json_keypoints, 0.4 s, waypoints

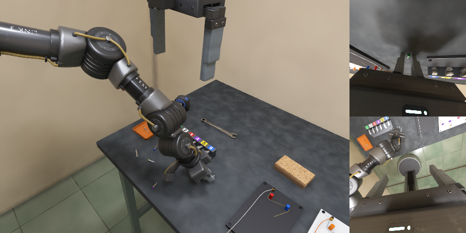R 451 -70 1278, 0 0 -100, 0 -100 0, 110. L 612 -40 816, 51 -22 -83, 40 92 0, 17. Camera 238 -327 1420, 49 62 -62, 79 -61 1
{"right": {"points": [450.8, -70.3, 1398.3, 450.8, -5.3, 1278.3, 450.9, -135.3, 1278.2]}, "left": {"points": [550.3, -13.0, 915.0, 619.1, -23.0, 815.5, 604.4, -56.7, 815.5]}}

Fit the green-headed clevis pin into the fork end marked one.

{"right": {"points": [451.4, -70.2, 1398.0, 451.4, -5.2, 1278.0, 451.5, -135.2, 1278.0]}, "left": {"points": [550.5, -13.1, 913.9, 615.9, -30.7, 814.4, 607.9, -49.0, 814.4]}}
